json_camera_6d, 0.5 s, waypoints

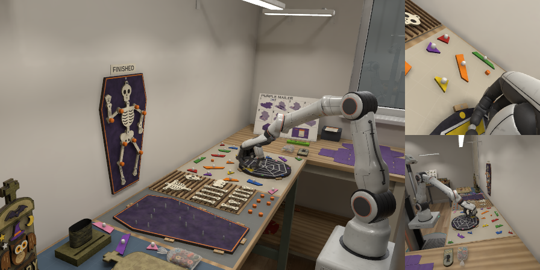R 233 169 1725, -7 95 29, -87 -20 46, 0, tips 24 52 154, 26 81 155, 9 63 93, -14 60 83, -31 58 75. Base. Camera 641, 5 -96 -28
{"arm": {"position": [0.233, 0.169, 1.725], "rotation": [-0.496, 0.222, -0.840, -0.866, -0.203, 0.457], "gripper": 0.000, "thumb": [0.024, 0.052, 0.154], "index": [0.026, 0.081, 0.155], "middle": [0.009, 0.063, 0.093], "ring": [-0.014, 0.060, 0.083], "little": [-0.031, 0.058, 0.075]}, "base": [0.000, 0.000, 0.000]}

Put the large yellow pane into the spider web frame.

{"arm": {"position": [0.233, 0.165, 1.722], "rotation": [-0.509, 0.217, -0.833, -0.858, -0.203, 0.471], "gripper": 0.000, "thumb": [0.024, 0.054, 0.153], "index": [0.026, 0.079, 0.155], "middle": [0.009, 0.063, 0.092], "ring": [-0.015, 0.060, 0.082], "little": [-0.030, 0.058, 0.075]}, "base": [0.000, 0.000, 0.000]}
